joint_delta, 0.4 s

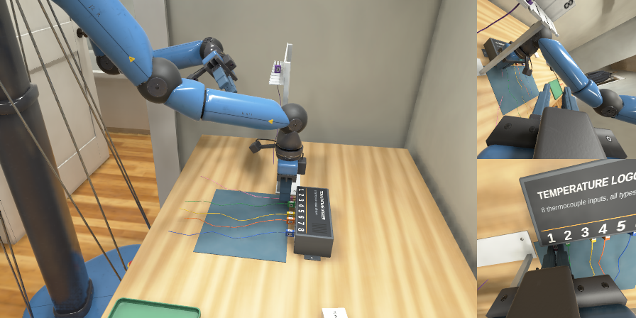R joints 4 28 50 0 -78 15, 580 -253 37, -1 0 -100, -34 -94 0, 7. L joints -14 3 100 73 -76 -24, 453 -93 291, 6 -97 -22, -63 -21 74, 26. Torso joints 804. Base. Camera 301 -1018 609, 17 85 -50, 98 -19 0

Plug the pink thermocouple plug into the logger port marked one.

R503530450499523498493 L500503495500500499500 B500500500
